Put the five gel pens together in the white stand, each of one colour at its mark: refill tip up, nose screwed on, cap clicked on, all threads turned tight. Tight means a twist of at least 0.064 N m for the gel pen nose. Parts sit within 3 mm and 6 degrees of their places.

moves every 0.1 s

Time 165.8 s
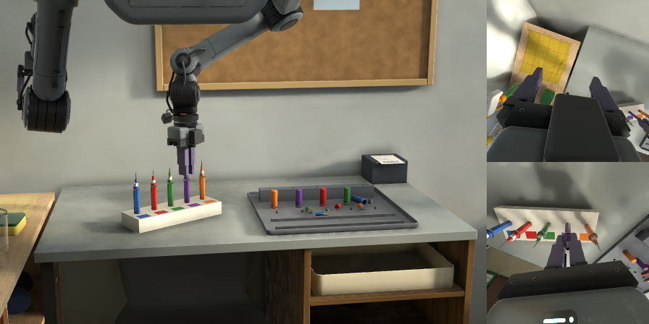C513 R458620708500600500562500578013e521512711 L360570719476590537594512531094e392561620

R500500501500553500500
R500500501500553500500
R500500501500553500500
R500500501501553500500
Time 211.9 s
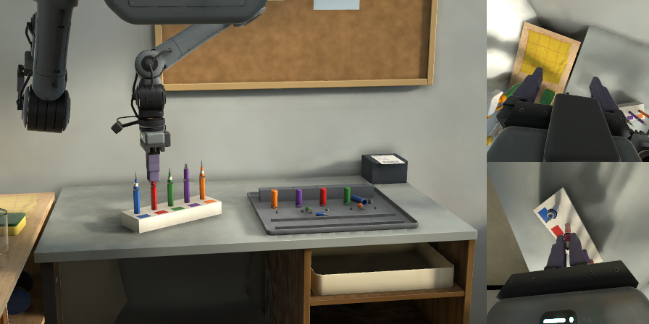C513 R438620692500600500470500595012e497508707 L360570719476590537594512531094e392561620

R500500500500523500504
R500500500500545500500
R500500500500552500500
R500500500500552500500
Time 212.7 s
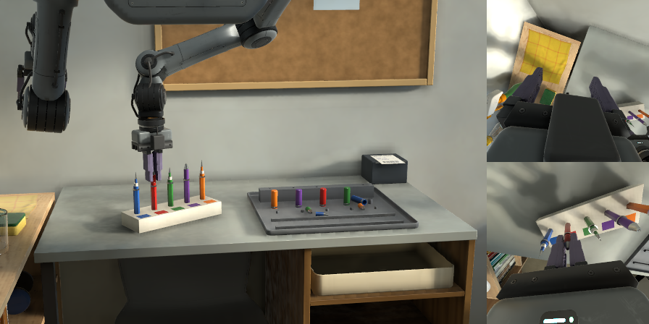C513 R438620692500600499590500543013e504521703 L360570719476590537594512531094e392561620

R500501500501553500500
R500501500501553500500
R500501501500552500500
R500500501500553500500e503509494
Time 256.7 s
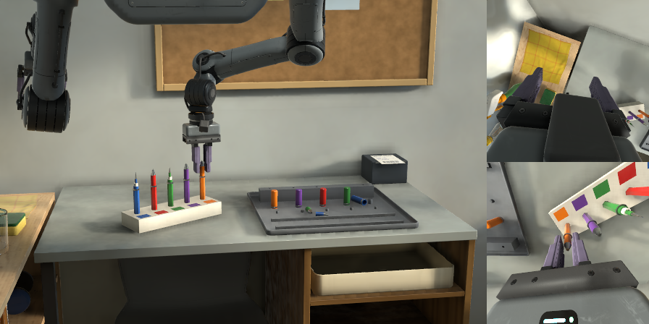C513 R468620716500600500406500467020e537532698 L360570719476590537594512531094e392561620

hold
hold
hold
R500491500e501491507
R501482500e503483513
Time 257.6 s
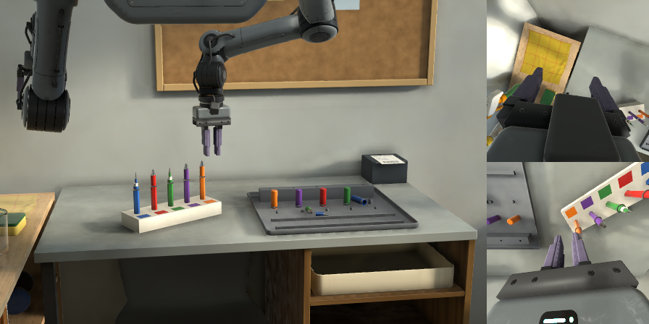C513 R478608715500600501405500468020e545518706 L359570719476590537594512531094e392561620

R561497492499502500500e553473496
R562502492499502500500e556484484
R562506492499502500500e555490476
R562510492500503500500e552495469
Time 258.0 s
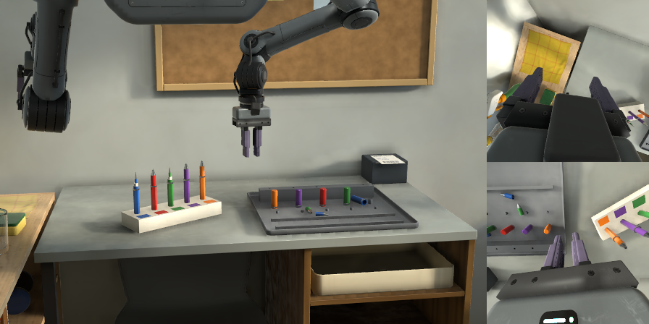C513 R506609712500600500404500471020e569509701 L360570719476590537594512531094e392561620

R561515492500503500500
R559520492500502500500
R555526494500502500500
R550530495500503500500
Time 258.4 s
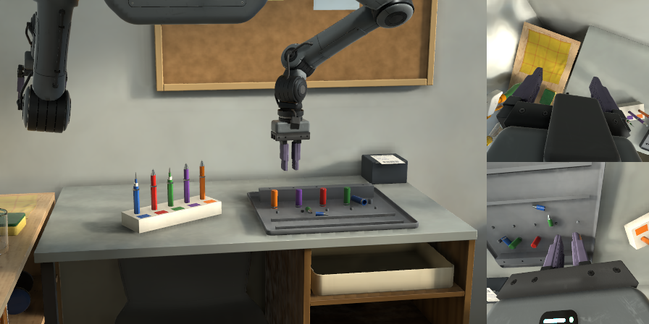C513 R531619709500600500403500475020e587508687 L360570719476590537594512531094e392561620

R539533496500503500500
R528534496500502500500
R517532497500502500500
R510527499501502500500e494509501
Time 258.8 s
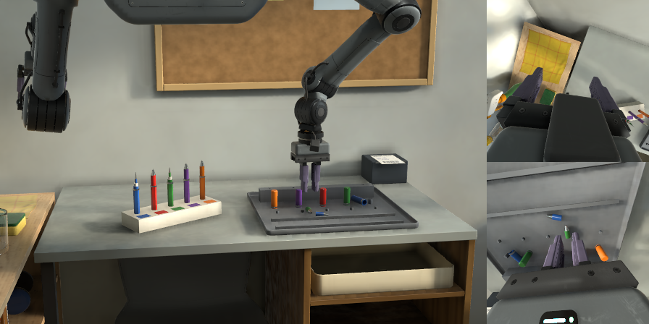C513 R542633708500600499402500478020e589511681 L360570719476590537594512531094e392561620

R504521500
R501514501500501500500
R500507499
hold
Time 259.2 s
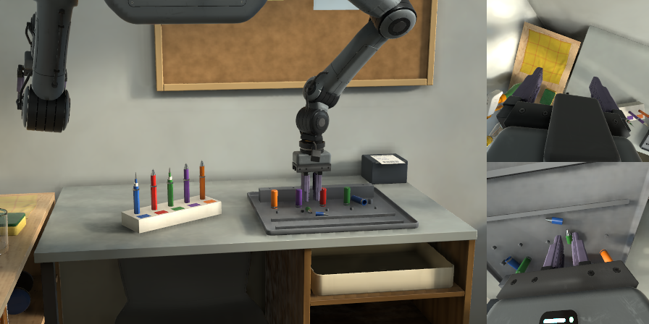C513 R543638708500600500402500479020e587514682 L360570719476590537594512531094e392561619

hold
R500500500
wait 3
R500506501500498500500
R500512501500497500500
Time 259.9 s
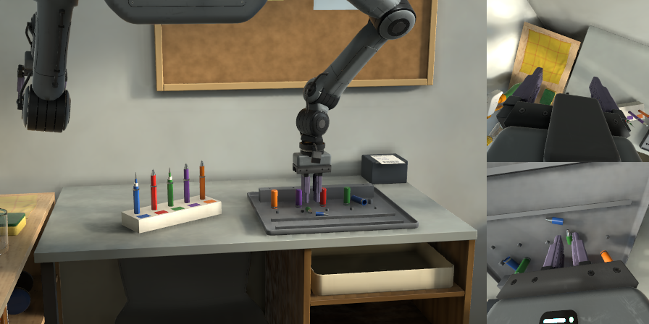C513 R543639708500600500402500478020e587514682 L360570719476590537594512531094e392561620

R499516500500498500500
R500517500
R500515500
R500511500
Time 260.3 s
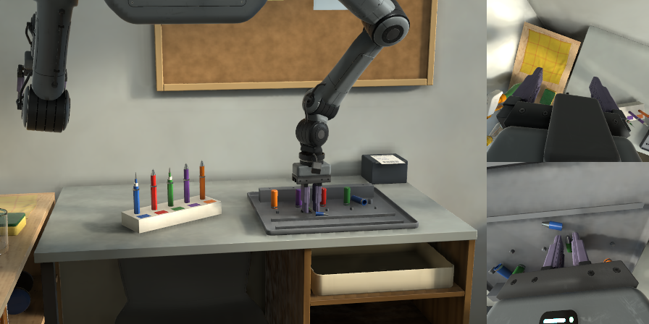C513 R543646708500600500403500477020e583518683 L360570719476590537594512531094e392561620

R500506500
R500503501
R500502500
hold
hold
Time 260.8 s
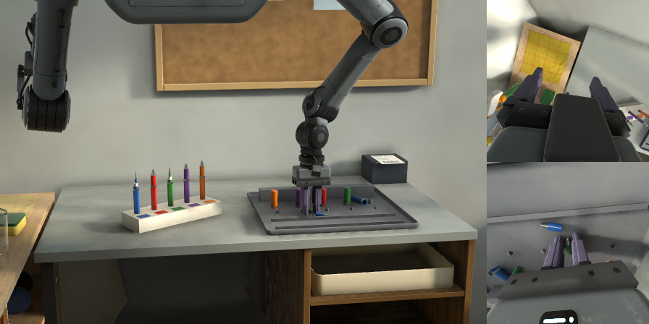C513 R543648708500600500403500476020e582520683 L360570719476590537594512531094e392561620

R500500500500500500480
hold
hold
hold
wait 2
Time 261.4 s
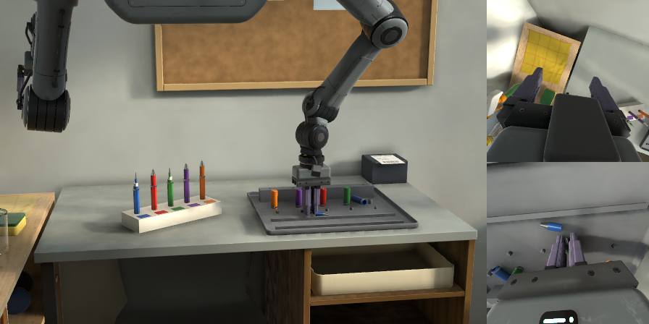C513 R543648708500600500403500476012e582520683 L360570719476590537594512531094e392561620

hold
hold
R500493499500500500504
R498485499500498501500
R489483498501491504500
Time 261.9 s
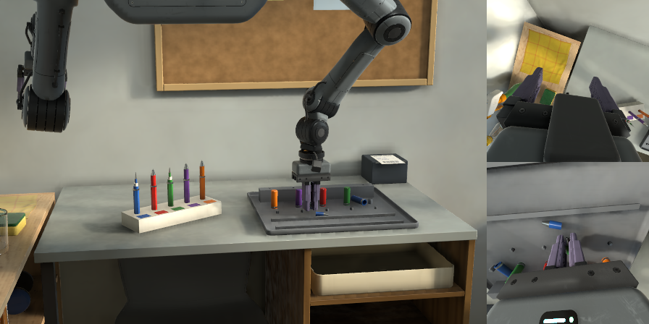C513 R542645708500600500403500475012e584518682 L360570719476590537594512531094e392561620

R477485496502483507500
R469488493504472511500e505491501
R466490493506464514500e505491501
R466490493509461515500e506493498
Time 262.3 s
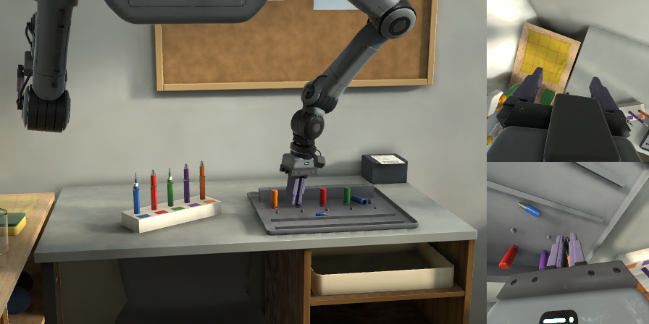C513 R528639705481598503426487434012e587514682 L360570719476590537594512531094e392561620

R466490492512461515500e506495497
R466489492514462515500
R466489493517463515500
R466489493520464514500
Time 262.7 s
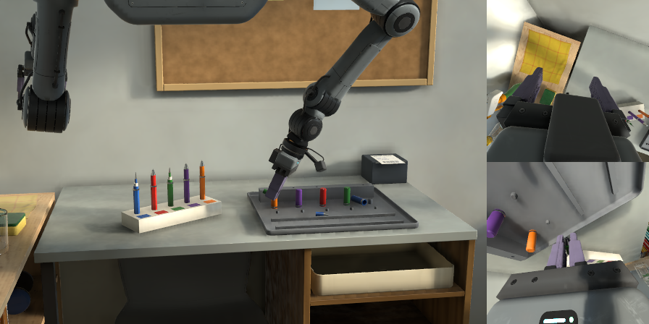C513 R513634702457590506477496403012e589513681 L360570719476590537594512531094e392561620

R466489492522466513500
R466488492525467513500
R466488493528468513500e495506501
R467488493530471511500e493508502
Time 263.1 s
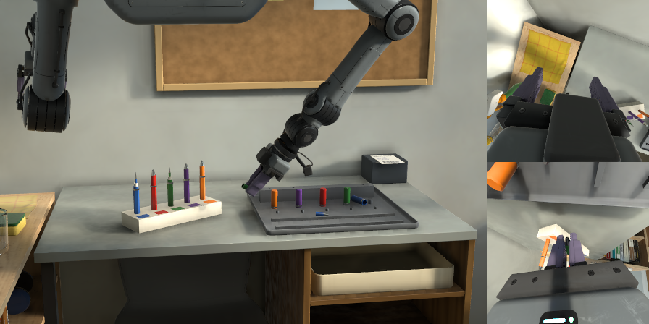C513 R498629698436576512523534409012e588515681 L360570719476590537594512531094e392561620

R467488494532473510500e492511501
R468488493534475509500e491514500
R468487493536477508500e489516499
R468486494538480507500e489519495
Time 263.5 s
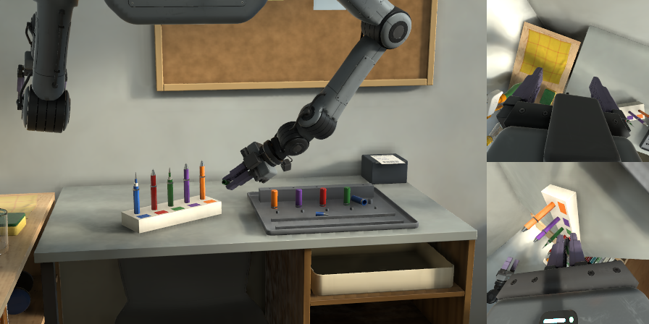C513 R486624696423560520542572445012e583520681 L360570719476590537594512531094e392561620

R468486493540483505500e489523490
R470486493541486504500e486524491
R470486493542488502500e481524494
R470485494543491500500e478525495
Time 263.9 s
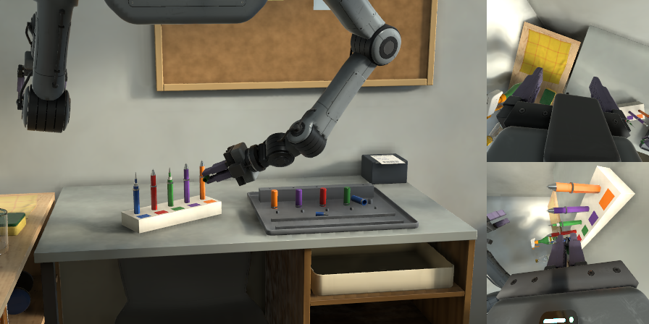C513 R470617692413537533543589515012e577530678 L360570719476590537594512531094e392561620

R470485494543494498500e475526494
R471484493543496497500e477527486
R472484493543499495500e477527482
R473484493543502492500
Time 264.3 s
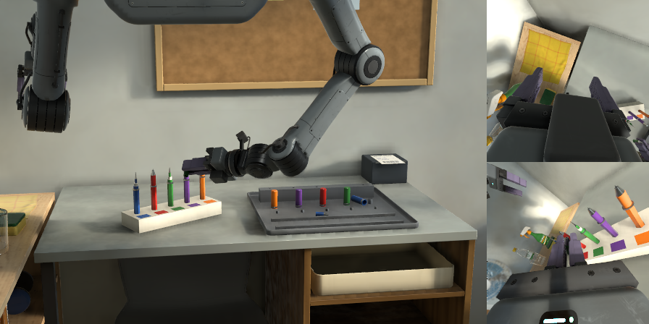C513 R458610689413516546546558567012e567542673 L360570719476590537594512531094e392561620

R473483494542504491500
R476483494538506490500e473521482
R481485494532507491500e479518480
R487489494523505493500e484513484
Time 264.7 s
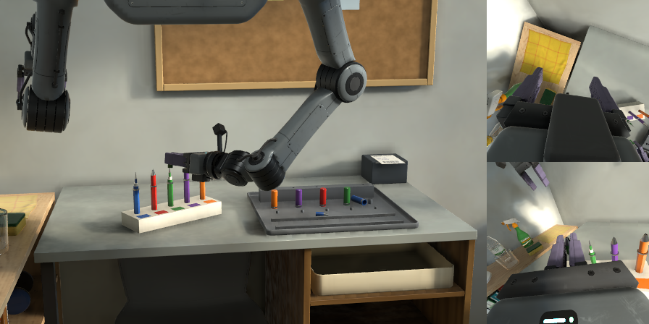C513 R448603686418500557557510582012e555551666 L360570719476590537594512531094e392561620

R492494496515503495500e491508488
R497497499508502497500
R499499499
hold
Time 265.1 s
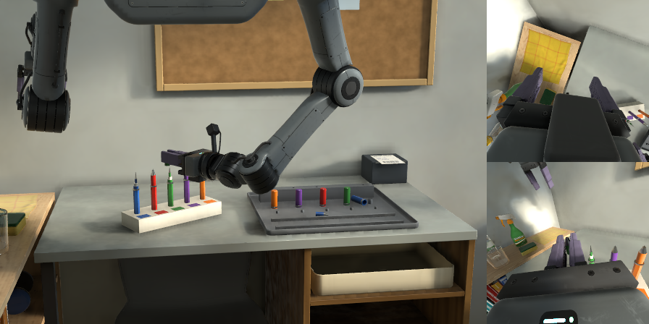C513 R447602686419497559559500581012e553553662 L360570719476590537594512531094e392561620

hold
hold
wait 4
R500500510
R500501521
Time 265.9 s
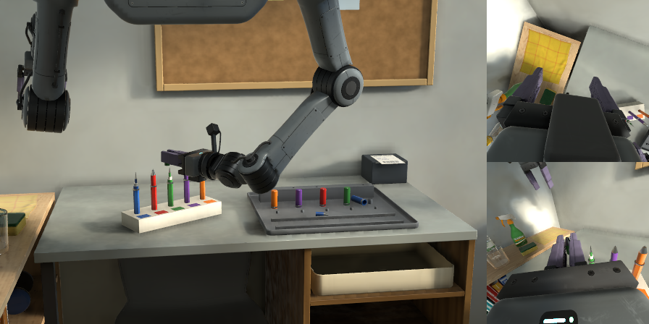C513 R447602687419497559559500581012e553553663 L360570719476590537594512531094e392561620

R500502527
R500503526
R501503521
R500503515
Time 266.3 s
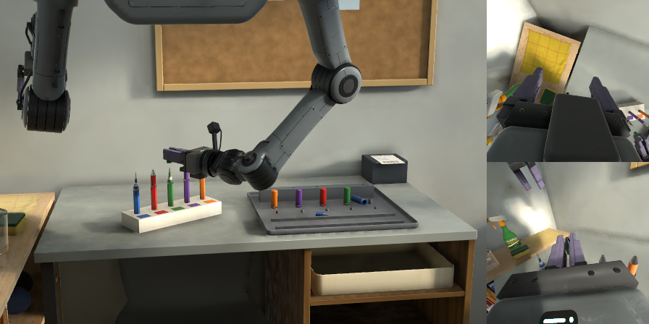C513 R447603698419496559559500581012e552551667 L360570719476590537594512531094e392561620

R500505509
R500505504
R500507502
R500510501
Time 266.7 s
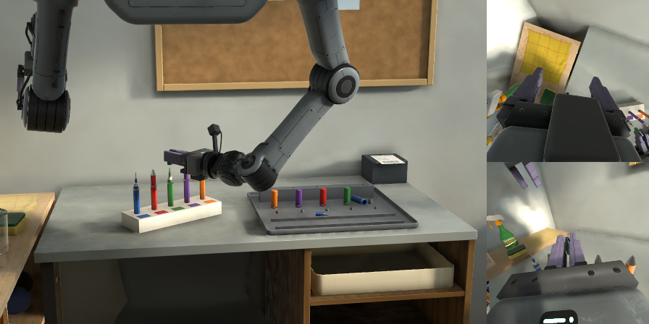C513 R447605701419497559559500581012e551552667 L360570719476590537594512531094e392561620

R500513500
R500513499
R500511500
R500509500
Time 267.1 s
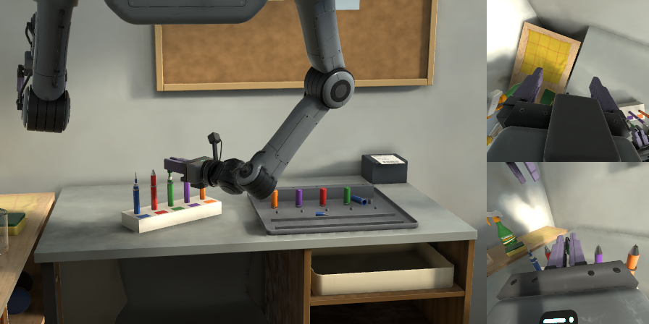C513 R447610701419497559559500581012e548554664 L360570719476590537594512531094e392561620

R500506500
R500503500
hold
hold
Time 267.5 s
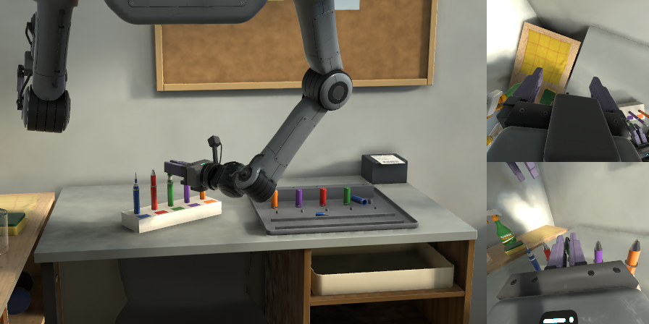C513 R447612701419497559559500581012e546555663 L360570719476590537594512531094e392561620

R500501500500500500510
hold
R500500500
hold
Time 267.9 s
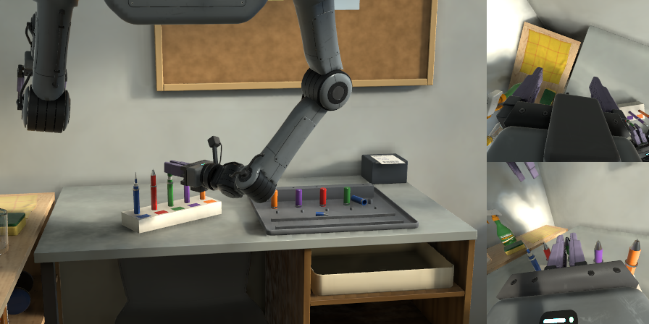C513 R447613701419497559559500581017e546555662 L360570719476590537594512531094e392561620

hold
hold
hold
hold
